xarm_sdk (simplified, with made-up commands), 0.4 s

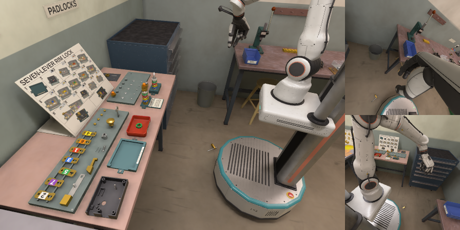R 437 -356 999, 5 13 -99, -31 -94 -14, 33, tips 21 39 177, 34 94 178, 9 94 178, -14 57 94, -30 55 84. Base. Camera 367 1014 1443, 26 -72 -65, -93 -36 3
arm.set_servo_cartesian([436.7, -355.5, 999.0, -172.0, -0.4, -18.5])
arm.set_gripper_position(209)
arm.move_thumb(20.9, 39.2, 176.8)
arm.move_index(34.0, 94.2, 177.8)
arm.move_middle(9.0, 93.9, 177.8)
arm.move_ring(-14.2, 56.8, 93.7)
arm.move_little(-30.0, 55.0, 84.4)
base.move(0.0, 0.0, 0.0)

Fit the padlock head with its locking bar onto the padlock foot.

arm.set_servo_cartesian([436.6, -355.2, 995.5, -172.1, -0.4, -18.5])
arm.set_gripper_position(208)
arm.move_thumb(21.0, 39.8, 176.8)
arm.move_index(34.0, 93.3, 177.8)
arm.move_middle(8.9, 93.4, 177.8)
arm.move_ring(-14.4, 56.8, 93.4)
arm.move_little(-29.5, 55.1, 84.4)
